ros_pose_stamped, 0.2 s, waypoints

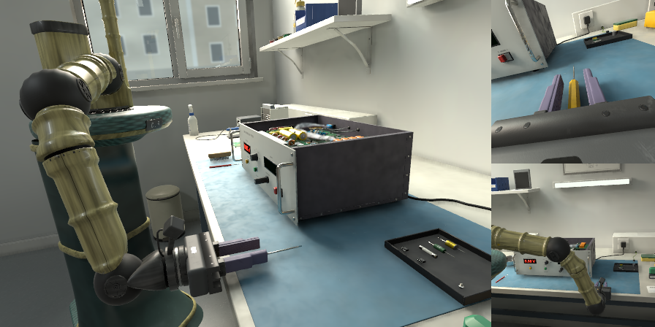R 629 -158 22, 70 71 -1, 71 -70 0, 33. Camera 855 -537 307, -51 82 -27, 86 51 -8
pose: {position: {x: 0.6288, y: -0.1578, z: 0.0218}, orientation: {x: -0.656, y: -0.274, z: -0.648, w: 0.273}}
gripper: {position: 0.0332}

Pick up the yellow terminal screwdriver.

pose: {position: {x: 0.6290, y: -0.1579, z: 0.0215}, orientation: {x: -0.656, y: -0.275, z: -0.648, w: 0.272}}
